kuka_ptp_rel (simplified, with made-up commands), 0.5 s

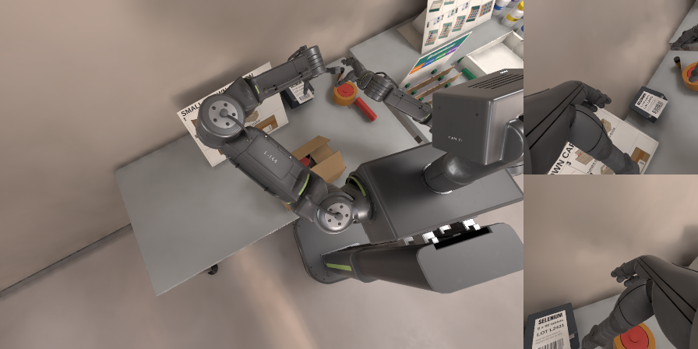R joints 31 28 -45 114 -4 -72 98, 582 -84 251, 50 46 -73, 81 -55 20, 81, tips 13 -10 103, 18 89 104, 4 90 105, -11 90 102, -23 88 86. L joints 122 40 -117 117 73 -60 73, 516 106 372, 0 0 -100, -98 17 0, 81, tips 13 11 103, 18 -87 105, 3 -89 105, -11 -90 102, -23 -88 86. Torso joints 810. Base. Camera 0 349 1061, 33 -2 -95, -29 -96 -8

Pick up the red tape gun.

R: PTP_REL {A1 -17.09, A2 -8.79, A3 16.37, A4 -4.88, A5 -16.41, A6 -2.85, A7 10.28}
L: PTP_REL {A1 -0.04, A2 -0.03, A3 -0.01, A4 -0.14, A5 0.06, A6 0.05, A7 -0.11}
